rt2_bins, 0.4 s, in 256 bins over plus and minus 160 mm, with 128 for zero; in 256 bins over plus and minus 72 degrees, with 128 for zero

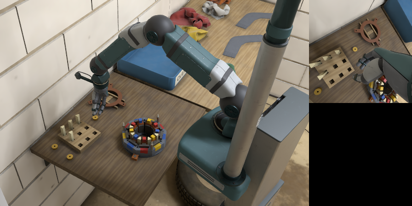R 599 172 129, -26 54 -80, 33 -73 -60, 26, tips 15 26 124, 24 67 126, 6 67 125. Base. Camera -300 812 1214, 48 -55 -68, -72 -70 5

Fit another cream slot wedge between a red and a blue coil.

0 187 154 111 128 128 102 187 128 128 128 128 128 128 128 128 128 128 128 128
